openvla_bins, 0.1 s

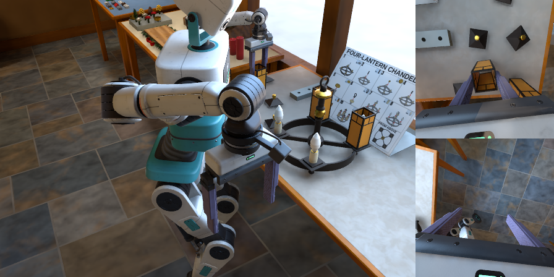R 68 143 745, 5 81 59, -84 35 -41, 128. L 239 -322 1768, 5 81 59, -85 34 -40, 57. Base. Camera 1701, -5 -81 -59

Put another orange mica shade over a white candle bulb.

128 128 128 128 128 128 255 131 124 111 128 129 128 94 128 128 128
